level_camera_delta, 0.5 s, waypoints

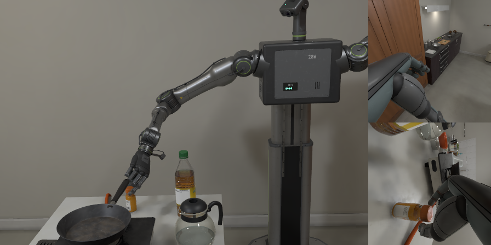R -268 704 1519, -62 77 -18, 28 0 -96, 30, tips 18 23 148, 18 89 149, 8 52 88, -12 47 76, -26 47 69. L 929 121 1494, -27 84 -47, -73 15 67, 114, tips 18 13 147, 25 -124 148, 5 -124 149, -15 -125 145, -33 -123 122. Camera 1656, -1 27 96, 100 6 0

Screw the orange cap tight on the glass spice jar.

R512460504t500500500i501500500m500500500r500500501l501500501 L500500500500500500500
